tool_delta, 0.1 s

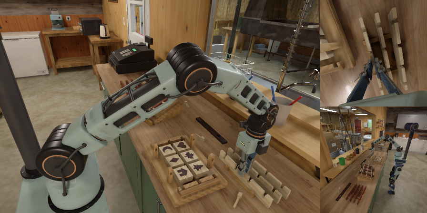R 341 596 556, 0 100 0, 92 0 40, 9. Base. Camera 650, 1 49 87, 100 -2 0

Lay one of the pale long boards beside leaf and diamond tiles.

R501500481500500500491 B500500500
